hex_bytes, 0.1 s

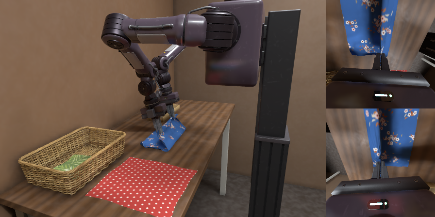R 38 399 1196, 22 97 -8, -92 24 33, 2. L -28 406 1002, 22 97 -8, 92 -24 -33, 2. Base. Camera 489, -1 29 96, 100 3 0

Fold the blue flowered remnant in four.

8038778328138037FFF9580479782F7EA800800FA1800800800
